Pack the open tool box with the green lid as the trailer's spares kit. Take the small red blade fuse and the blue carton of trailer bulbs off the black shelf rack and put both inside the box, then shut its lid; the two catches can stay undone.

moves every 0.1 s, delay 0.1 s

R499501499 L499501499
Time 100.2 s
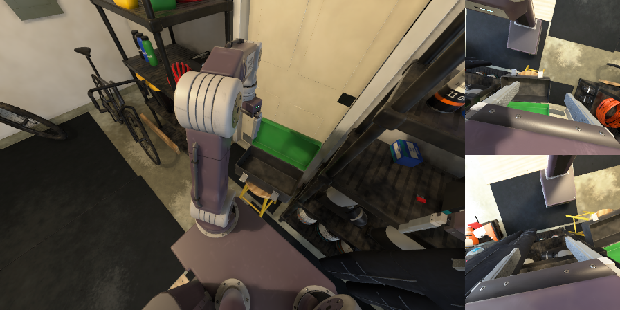C554 R631623259500600500428500569110e576544230 L508614360500600500428500569110e490541299 E544554

E491500
E467498
E434497
E402495
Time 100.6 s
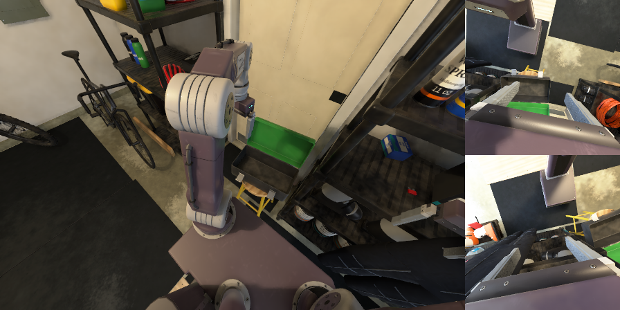C554 R629623269500600500422500563110e576544236 L498614360500600500423500563110e485542298 E539554

E380494
E373493
E381494
E404495
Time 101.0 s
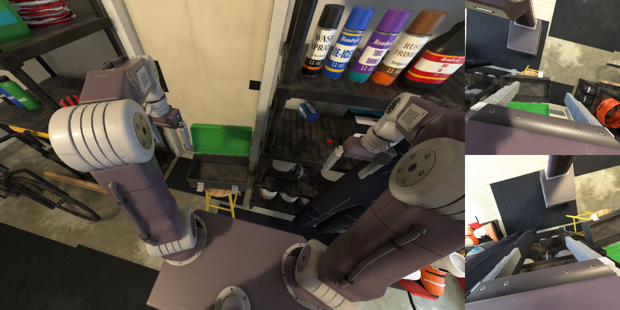C553 R592624327500600500401500517110e562545273 L434614343500600500401500517110e453542282 E510553

E439497
hold
hold
hold
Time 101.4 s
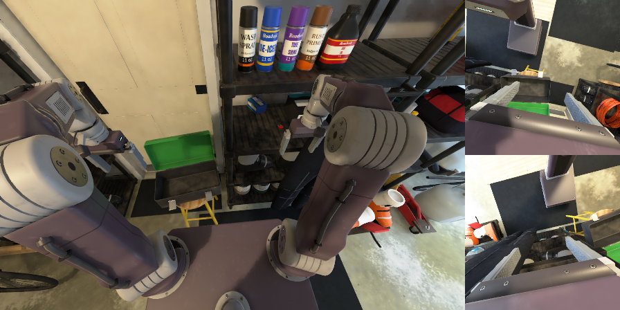C552 R563624349500600500400500490110e548545288 L406615321500600500400500490110e440542268 E494552

hold
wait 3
R500499499 L501499499
R500494499e500492498 L500494499e501493499
R500488499e500485499 L500488499e500486499
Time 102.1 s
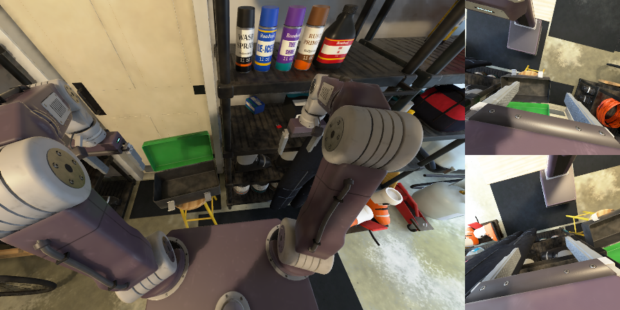C552 R562624349500600500401500489110e548545288 L406614321500600500401500489110e440542268 E494552

R500483499e500480499 L500484499e500480500
R500479499e500478498 L501479499e500479499
R500474499e500478498 L500474499e501478499
R500475499e500478498 L500475499e501479499
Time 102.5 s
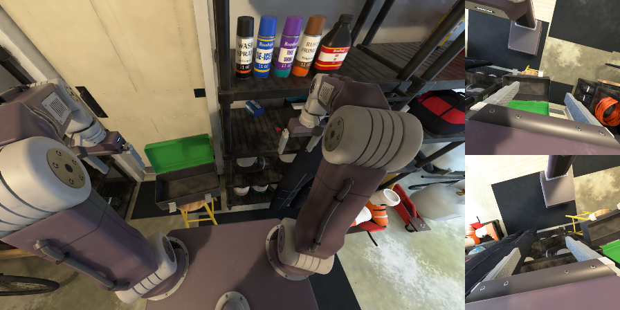C552 R562623349500600500401500489110e548545288 L406614321500600500401500489110e440542268 E494552

R500479498e500479498 L500479499e500479499
R500482499e500479499 L500482499e500479499
R500482499e500479499 L500482499e500479499
R500481499e500479499 L500481499e500479499
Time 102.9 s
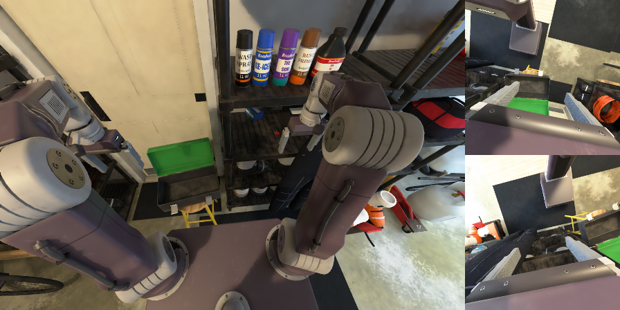C552 R562622349500600500401500489110e548545288 L405613321500600500401500489110e440542268 E494552

R501480499e500479498 L501480499e501479499
R501481499e500479499 L501481499e501479499
R500481499e500479499 L500481499e500479500
R500481499e500479499 L500480499e500479500
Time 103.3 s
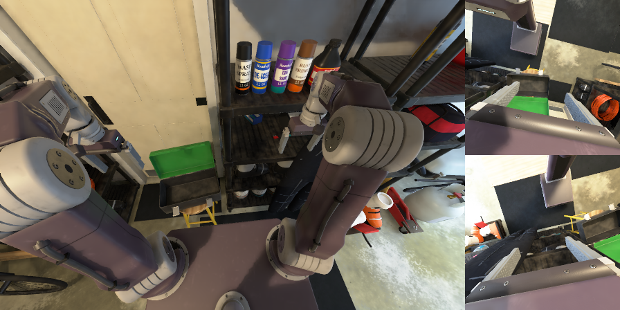C552 R562622349500600500401500489110e548545288 L406613321500600500401500489110e440542267 E494552

R500481499e500479498 L500481499e500479499
R500480499e500479498 L500480499e501479499
R500481499e500479498 L500481499e500479499
R500481499e500479498 L500481499e500479499
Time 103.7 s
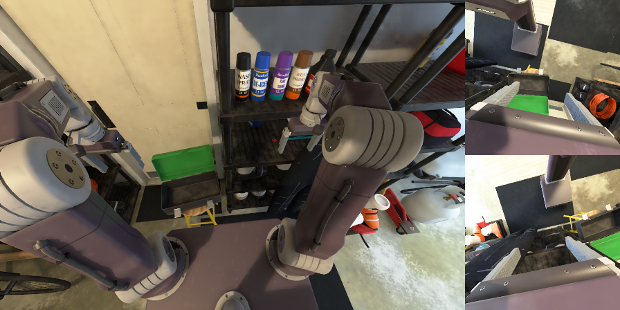C552 R562622349500600500401500489110e548545288 L406613321500600500401500489110e440542267 E494552

R500481499e500479499 L501481499e500479499
R500481499e500479499 L500482499e500479499
R500485499e500479499 L500486499e500479499
R500491498e500483499 L500491499e500483499
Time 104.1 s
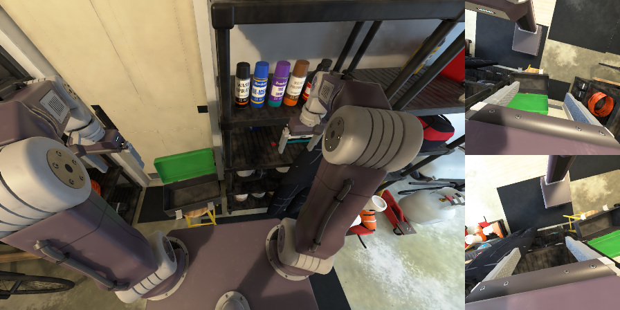C552 R562622349500600500401500489110e548545288 L406613321500600500401500489110e440542268 E494552

R500497498
hold
L500500499
hold
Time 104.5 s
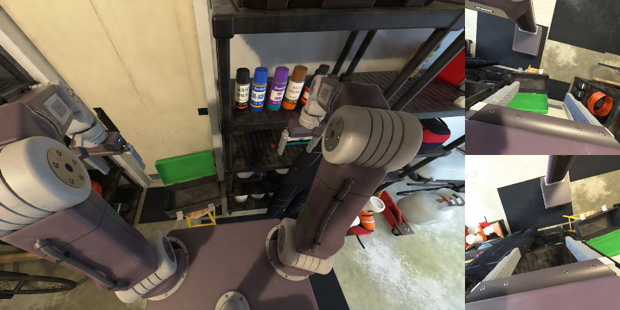C552 R562624349500600500401500489110e548545289 L405615321500600500401500489110e440542268 E494552

hold
R499494508504501500460
R497488518509501500500
R494482527513501499500
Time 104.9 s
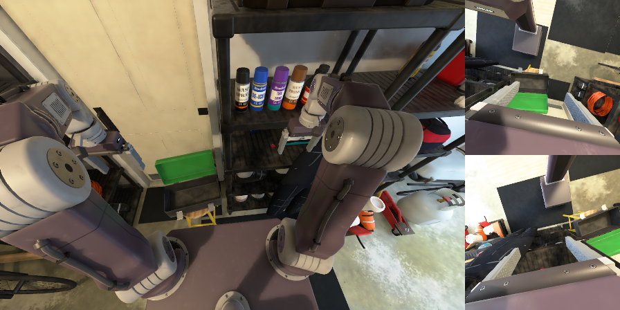C552 R562623351500600502401500490110e548545288 L405615321500600500401500489110e440542268 E494552

R493477532515502499500
R492473537517502500500
R492471540519503500500
R492469541520503500500
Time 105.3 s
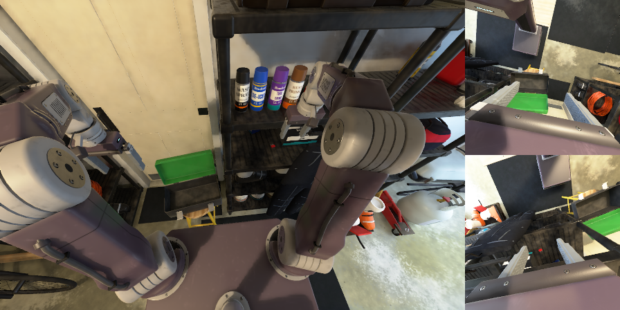C552 R559613365501597523400503493070e547544287 L405615321500600500401500489110e440542268 E494552

R492467541520502501500
R492466540519502501500
R492466539519503501500
R492467536519503501500
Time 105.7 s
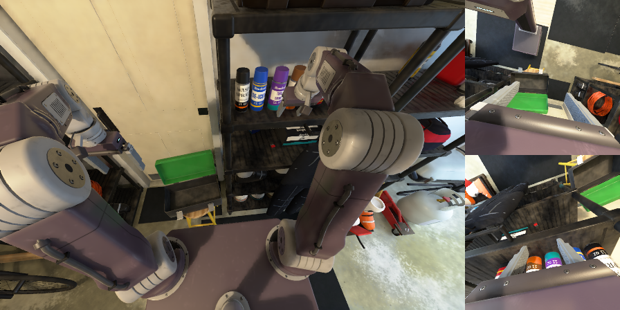C552 R555599382502588548400504498070e545544286 L405615321500600500401500489110e440542268 E494552

R492469533518502501500
R493472528515501502500
R495477523513501502500 L501501498
R497482518511501501500
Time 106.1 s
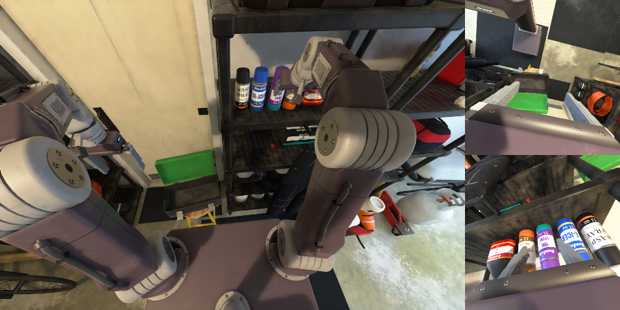C552 R552585397503574568400502502070e545545288 L405615321500600500401500489110e440542268 E494552

R497486514508501500500
R498489510506501500500
R499492507505500501500 L500501499
R499496503
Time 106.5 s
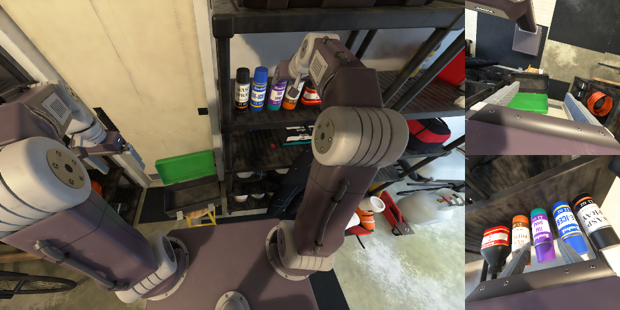C552 R550579404503565576400501504070e544545289 L406615320500600500401500489110e440542267 E494552

hold
R501501498501500500500
hold
hold
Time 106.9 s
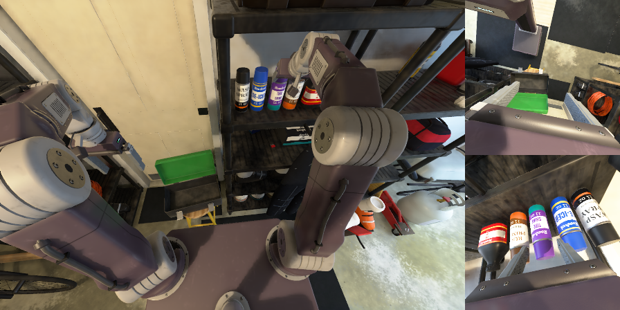C552 R550577405502563578400500503070e544545289 L405615321500600500401500489110e440542267 E494552

R500501498
hold
R500502498
R500502497
hold
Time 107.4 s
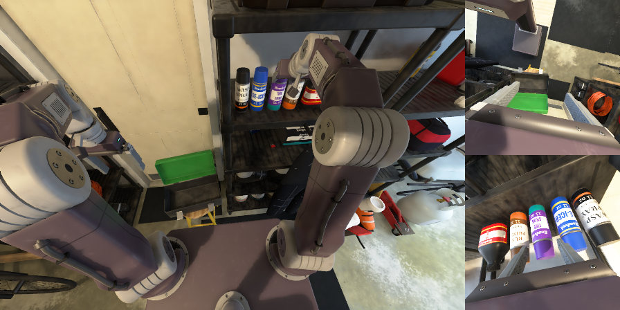C552 R550578405502563578400500503070e544545289 L406615321500600500401500489110e440542267 E494552

hold
hold
R502502506
R503504514
R502505518
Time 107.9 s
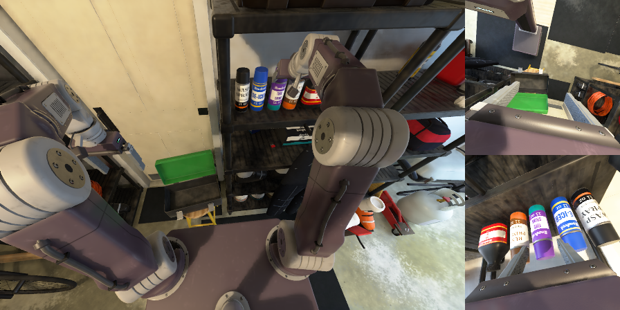C552 R550578406502563578400500503070e544545290 L406615321500600500401500489110e440542268 E494552

R501504518
R501503518
R501503517
R501503515
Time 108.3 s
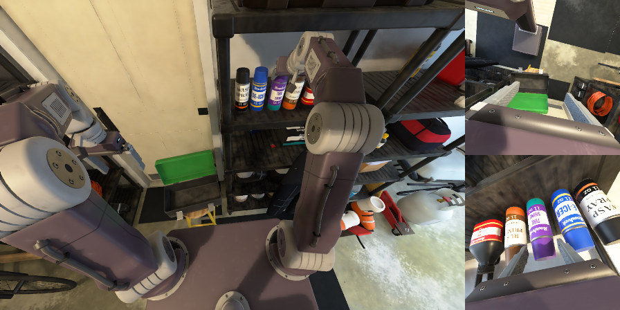C552 R551579414502563578400500503070e545550299 L405615321500600500401500489110e440542267 E494552

R501503512
R501503509
R501503507
hold
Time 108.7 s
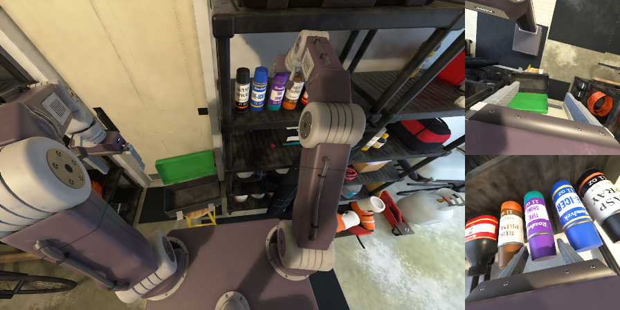C552 R551580421502563578400500503070e545554306 L405615320500600500401500489110e440542267 E494552

R500501499
hold
hold
hold
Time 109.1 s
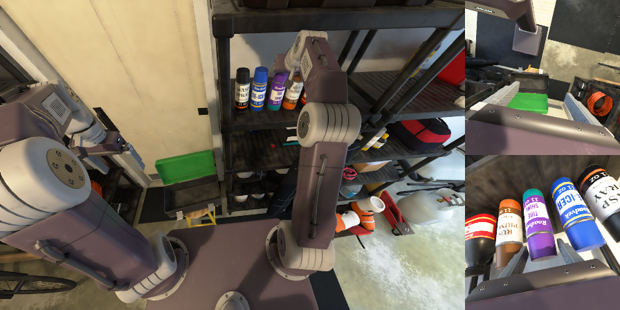C552 R551580422502563578400500503070e545555307 L405615320500600500401500489110e440542267 E494552

R500501498500500500460
R501501498500500500460
R501502498500500500460
R500502497500500500460
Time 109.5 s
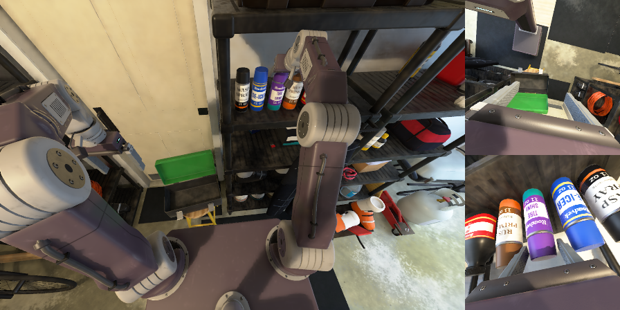C552 R551580422502563578400500503059e545556307 L405615320500600500401500489110e440542267 E494552

R500501497500500500490
R501499498500500500490
R501497498500500500490
hold
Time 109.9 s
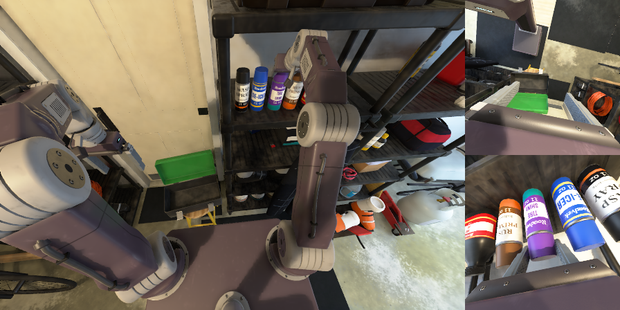C552 R551580422503563577400500503059e545556308 L405615320500600500401500489110e440542267 E494552

hold
hold
hold
hold
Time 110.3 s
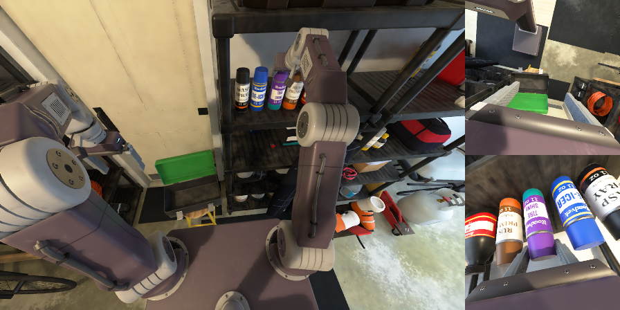C552 R551579422503563578400500503059e545556308 L406615320500600500401500489110e440542267 E494552

hold
R499497492
R499494487
R499494482
R499495479
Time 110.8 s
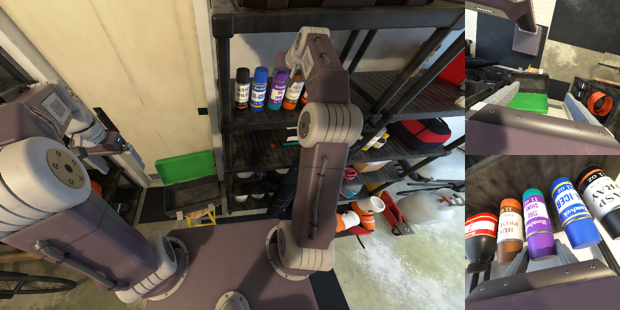C552 R551578420503563578400500503059e545554305 L405615320500600500401500489110e440542267 E494552

R501496475
R502497471
R503498467
R502499463
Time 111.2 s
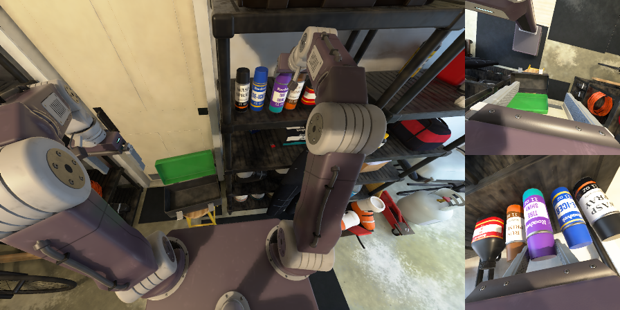C552 R551576411503562578400500503059e545548295 L405615320500600500401500489110e440542267 E494552

R499499460
R496500457
R494500455
R493501456
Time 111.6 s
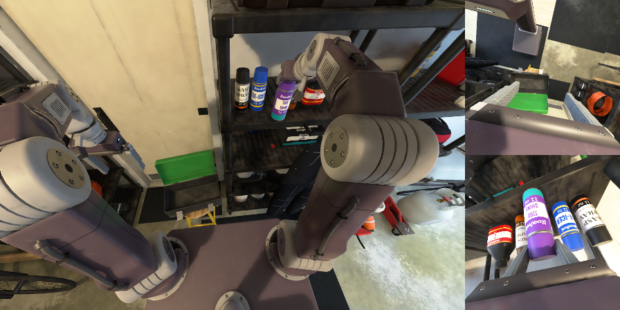C552 R551575395503562578400500503059e543542278 L405615320500600500401500489110e440542267 E494552

R495503461
R497505468499500500500
R499506475
R500506481
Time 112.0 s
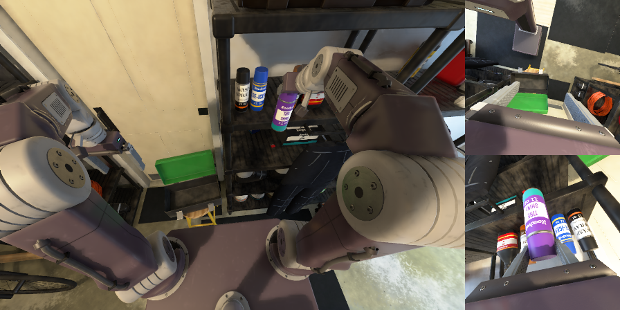C552 R549576379503562578400500504059e542540263 L406615321500600500401500489110e440542268 E494552

R501504490
hold
R500500499
hold
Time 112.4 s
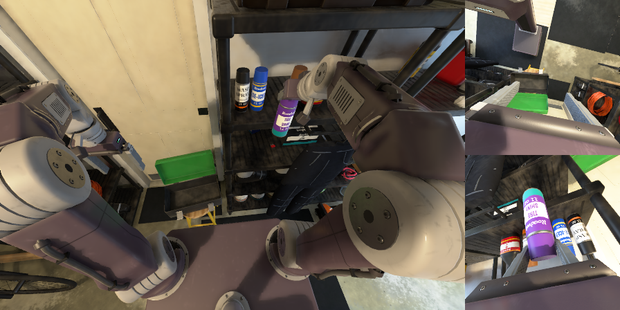C552 R549578374503563578400500503059e542541258 L405614321500600500401500489110e440542268 E494552

hold
R500502499 L500503499
R500506499e500506500 L500507499e501505499
R500511498e500511500 L501511499e501511499
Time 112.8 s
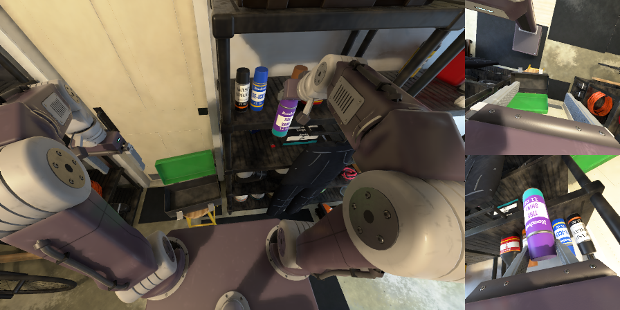C552 R549578374503563578400500504059e542541258 L405615321500600500401500489110e440542268 E494552

R500515498e500516500 L501515499e501515499
R501517499e500518500 L500519499e501518499
R501521499e500520500 L500523499e500520499
R500525499e500521500 L500526499e500521499
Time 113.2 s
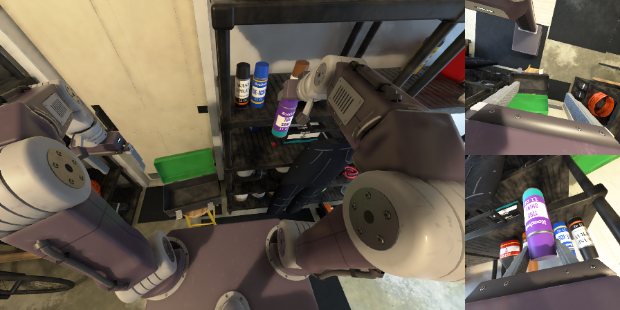C552 R549578374503563578400500503059e542541258 L406615321500600500401500489110e440542268 E494552

R500526499e500521500 L500526499e500521499
R500524498e500521500 L500524499e501521499
R500522498e500521500 L500522499e501521499
R500521498e500521500 L501522498e501521499
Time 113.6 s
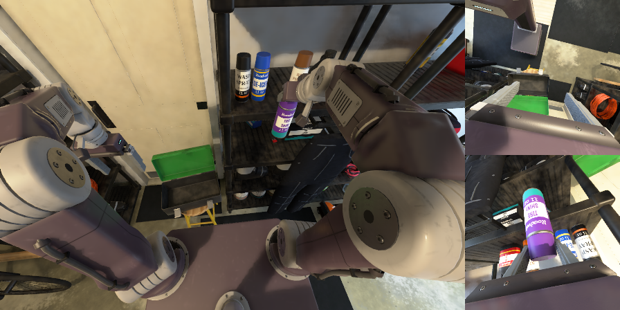C552 R549579374503563578400500504059e542541258 L405616321500600500401500489110e440542268 E494552

R500521499e500521500 L501522498e501521499
R501521499e500521500 L500522499e501521499
R501522499e500521500 L500523499e500521499
R500521499e500521500 L500522499e501521499
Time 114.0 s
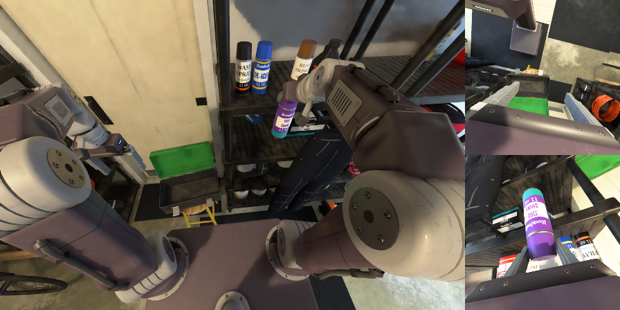C552 R549579374503563578400500503059e542541258 L406616321500600500401500489110e440542268 E494552

R500521499e500521500 L500522499e501521499
R500521498e500521499 L500522499e501521499
R500522498e500521499 L501523499e501521499
R500521499e500521500 L501522499e501521499
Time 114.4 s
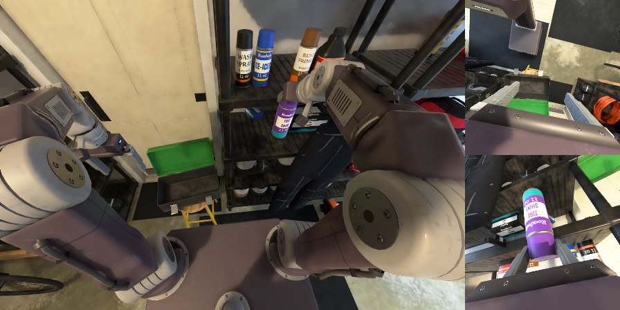C552 R549579374503563578400500504059e542541258 L405616321500600500401500489110e440542268 E494552

R500520499e500521500 L500521499e501521499
R500521499e500521500 L500522499e500521499
R500521498e500521499 L500522499e501521499
R500522498e500521500 L500522499e501521499
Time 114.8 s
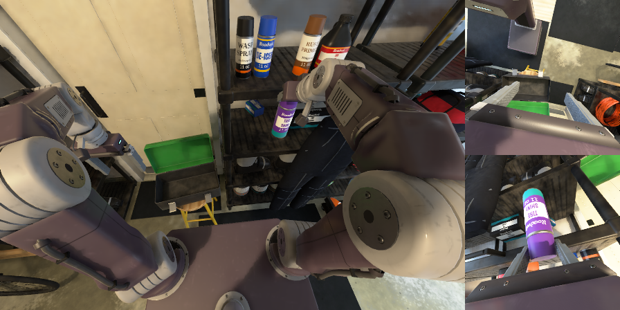C552 R549579374503563578400500504059e542541258 L405616321500600500401500489110e440542268 E494552

R501522499e500521500 L500522499e501521499
R501522499e500521500 L500522499e501521499
R500521499e500521500 L501522499e501521499
R500520499e500521500 L501522499e501521499
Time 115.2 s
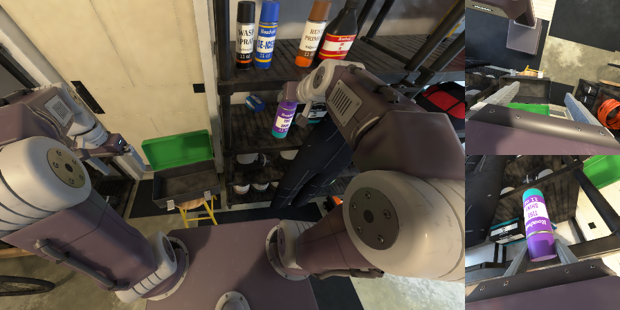C552 R549579374503563578400500503059e542541258 L405616321500600500401500489110e440542268 E494552

R500521499e500521500 L500522499e501521499
R500521498e500521500 L500522499e500521499
R500522498e500521499 L500522499e500521499
R500522499e500521500 L500523499e501521499
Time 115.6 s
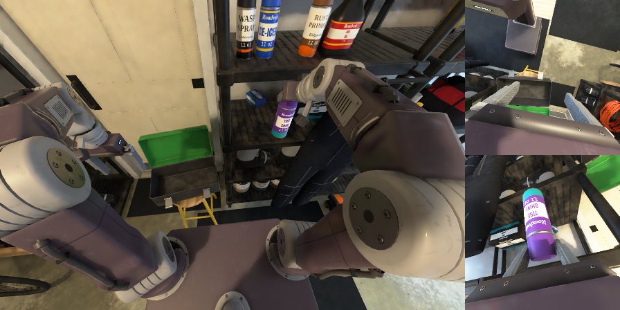C552 R549579374503563578400500504059e542541258 L406616321500600500401500489110e440542268 E494552

R500521499e500521500 L500522499e501521499
R500519499e500521500 L500520499e501521499
R501516499e500521500 L500517499e501521499
R501513499e500517500 L500513499e501517499
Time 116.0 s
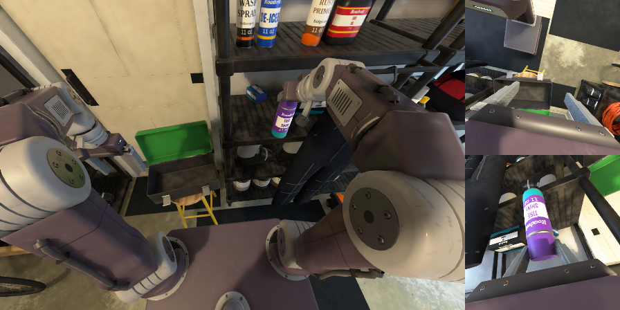C552 R549579374503563578400500504059e542541258 L405616321500600500401500489110e440542268 E494552

R500508499e500510500 L500509500e501510499
Re500504500 L501505499e501504499
L501503499
hold
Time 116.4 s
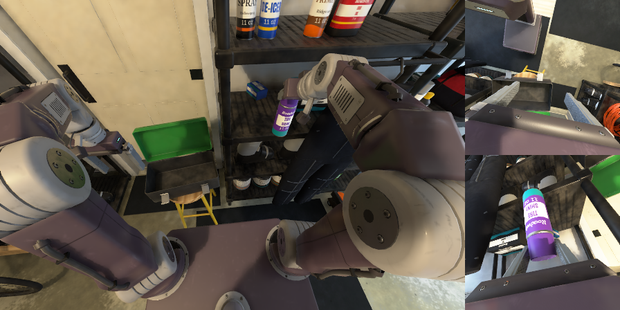C552 R549577374503563578400500504059e542541258 L405614321500600500401500489110e440542268 E494552

hold
R503506506503503503500
R505510513505507507500
R507513519507509509500
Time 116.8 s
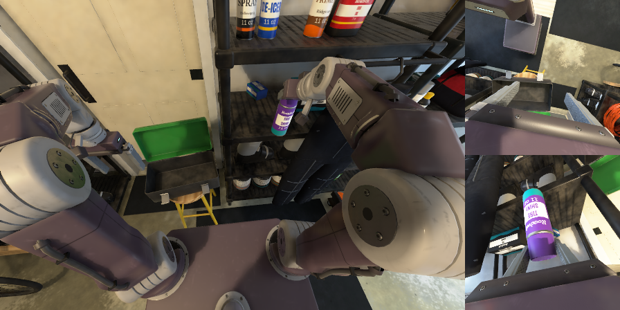C552 R550579376503561579400497507059e542541259 L406614321500600500401500489110e440542268 E494552

R509514523508510511500
R510515524508511512500
R510516524508511512500
R510515524509510512500
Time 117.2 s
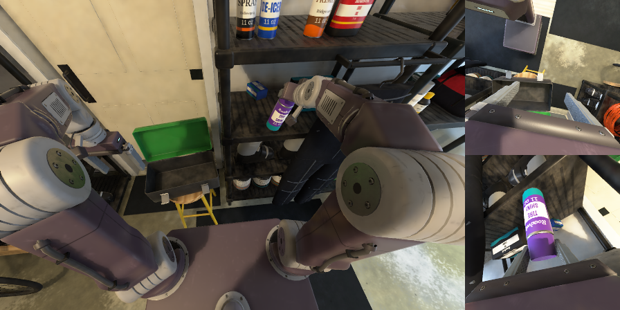C552 R553584386506553585404479520059e542540265 L406614321500600500401500489110e440542268 E494552

R510514523509510512500
R511513523509510512500
R510513523509510513500
R511513523509510512500
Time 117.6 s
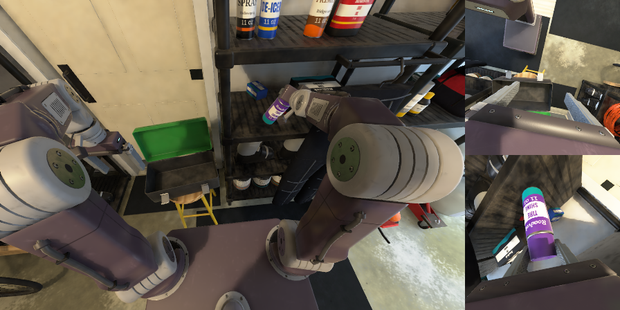C552 R557590397511542590413459529059e543541275 L406614321500600500401500489110e440542267 E494552

R511512523509509512500
R511511523509509512500
R511510524510509512500
R511508526510509512500
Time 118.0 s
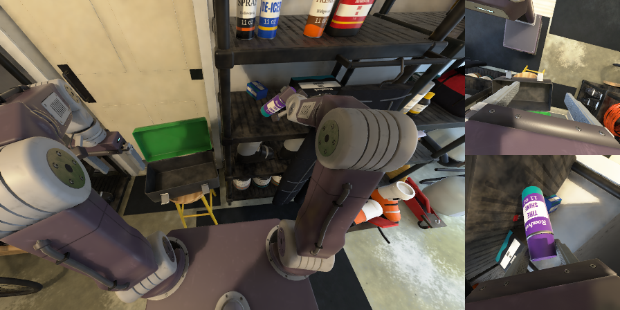C552 R561595408517533593427441534059e544544287 L406614321500600500401500489110e440542267 E494552

R510507527510509513500
R510505527510508513500
R510504527511508512500
R510503528511508511500
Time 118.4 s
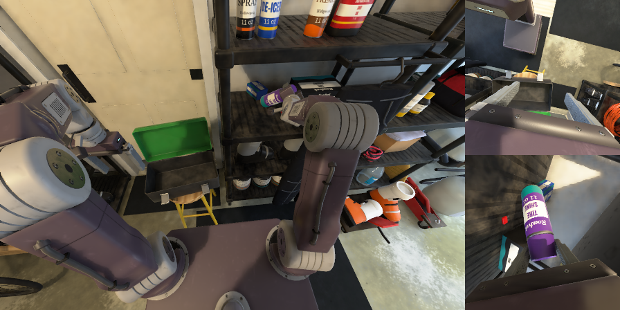C552 R566598420524523594443424533059e545551300 L406614320500600500401500489110e440542267 E494552

R510502529512507511500
R510502530512507512500
R510503531513507512500
R510504532513506511500
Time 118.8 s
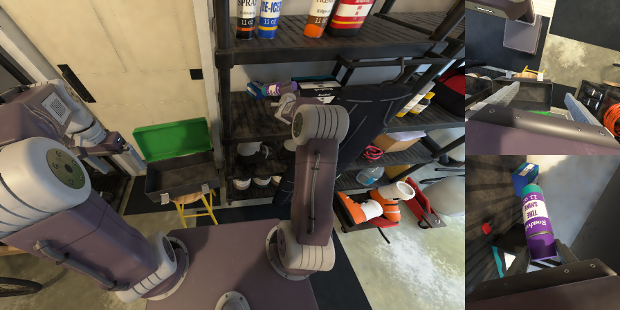C552 R570600434532512594460412525059e545560313 L406614320500600500401500489110e440542267 E494552

R509506533512506510500
R508510531510505509500
R506512528508503508500
R505512523506502506500
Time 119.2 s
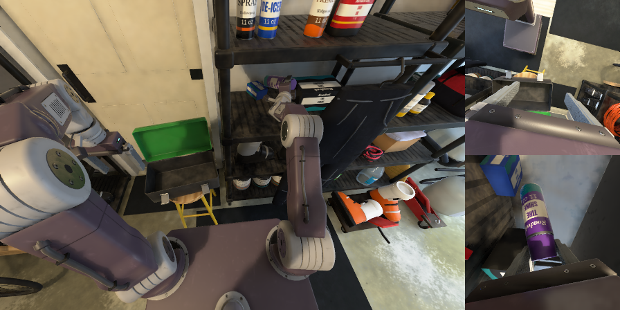C552 R574604448539503592475404514059e545576325 L406614320500600500401500489110e440542267 E494552

R503512518505501505500
R501510514
R501508510502500502500
R500505506502500502500
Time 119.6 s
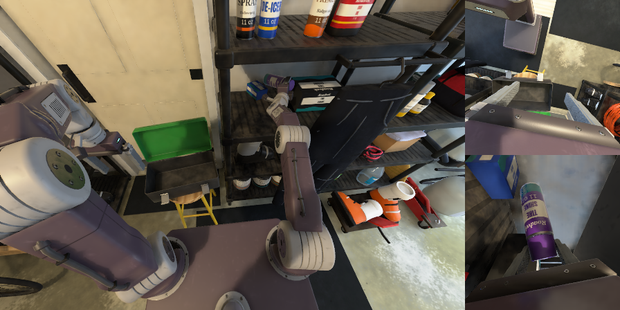C552 R575609456541501591480403511059e545592332 L406614320500600500401500489110e440542267 E494552

R500503504503499502500
R500501501
R500501499
hold
